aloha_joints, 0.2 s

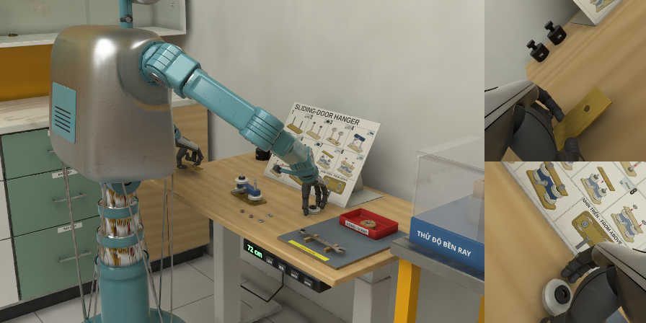R joints 48 54 -74 79 47 -26 27, 518 -336 15, 0 0 -100, 97 26 0, 64, tips 15 7 124, 21 86 126, 4 87 125. L joints 29 52 -67 111 4 -57 74, 406 231 18, 0 -1 -100, -100 1 0, 17, tips 17 -24 107, 17 -68 108, 6 -45 63. Torso joints 322. Base. Camera -743 -1645 749, 57 76 -31, 80 -60 0
[0.502, 0.903, -1.177, 1.939, 0.071, -0.999, 1.287, 0.18, 0.017, -0.024, 0.107, 0.017, -0.068, 0.108, 0.006, -0.045, 0.063, 0.830, 0.935, -1.296, 1.386, 0.822, -0.456, 0.472, 0.67, 0.015, 0.007, 0.124, 0.021, 0.086, 0.126, 0.004, 0.087, 0.125, 0.322, 0.000, 0.000, 0.000]

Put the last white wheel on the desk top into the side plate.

[0.502, 0.903, -1.177, 1.940, 0.072, -1.001, 1.287, 0.02, 0.018, -0.031, 0.105, 0.018, -0.059, 0.105, 0.006, -0.044, 0.064, 0.830, 0.934, -1.297, 1.386, 0.822, -0.458, 0.471, 0.56, 0.015, 0.014, 0.124, 0.021, 0.082, 0.125, 0.004, 0.082, 0.125, 0.322, 0.000, 0.000, 0.000]
